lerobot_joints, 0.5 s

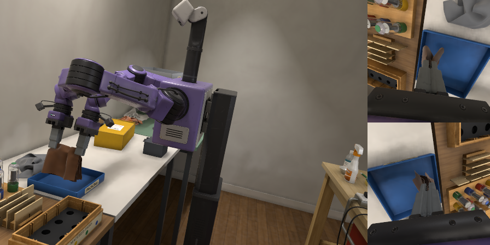R joints 102 -19 76 76 -60 -68 114, 361 268 156, 5 31 -95, 3 95 31, 4. L joints 114 48 57 110 -54 -106 -91, 471 263 157, -2 31 -95, -3 -95 -31, 4. Torso joints 765. Base. Camera -146 1205 554, 15 -96 -22, -97 -19 17
{"right_j1.pos": 101.7, "right_j2.pos": -19.0, "right_j3.pos": 76.2, "right_j4.pos": 75.7, "right_j5.pos": -59.7, "right_j6.pos": -68.0, "right_j7.pos": 113.8, "right_grip.pos": 4, "left_j1.pos": 114.4, "left_j2.pos": 47.8, "left_j3.pos": 57.4, "left_j4.pos": 109.8, "left_j5.pos": -54.5, "left_j6.pos": -106.3, "left_j7.pos": -90.9, "left_grip.pos": 4, "t1.pos": 764.9, "forward.pos": 0.0, "left.pos": 0.0, "turn_left.pos": 0.0}

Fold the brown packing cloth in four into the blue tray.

{"right_j1.pos": 98.1, "right_j2.pos": -15.6, "right_j3.pos": 72.4, "right_j4.pos": 81.2, "right_j5.pos": -71.4, "right_j6.pos": -53.6, "right_j7.pos": 114.4, "right_grip.pos": 5, "left_j1.pos": 112.0, "left_j2.pos": 41.4, "left_j3.pos": 53.0, "left_j4.pos": 108.2, "left_j5.pos": -58.4, "left_j6.pos": -107.1, "left_j7.pos": -85.3, "left_grip.pos": 4, "t1.pos": 764.2, "forward.pos": 0.0, "left.pos": 0.0, "turn_left.pos": 0.0}
